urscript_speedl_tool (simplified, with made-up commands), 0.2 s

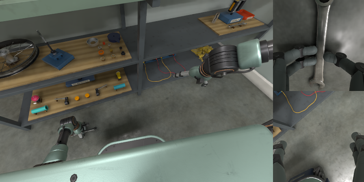R 272 447 350, 5 91 41, 96 7 -27, 126, tips 0 -75 146, 12 74 147, -12 74 147. L -418 913 197, 0 100 1, 25 1 -97, 11, tips 0 17 130, 12 -11 131, -12 -11 131. Base. Camera 919, 0 85 53, 100 0 0

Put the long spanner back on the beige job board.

right: speedl(in_tool([0.000, 0.000, 0.000, 0.00, 0.00, 0.00]), a=5)
right: rq_move(0)
right: set_thumb([0.000, 0.000, 0.000])
right: set_index([0.000, 0.000, 0.000])
right: set_middle([0.000, 0.000, 0.000])
left: speedl(in_tool([0.000, 0.000, -0.026, 0.00, 0.00, 0.00]), a=5)
left: rq_move(255)
left: set_thumb([0.000, 0.000, 0.000])
left: set_index([0.000, 0.005, -0.004])
left: set_middle([0.000, 0.006, -0.002])
set_base([0.000, 0.000, 0.00])
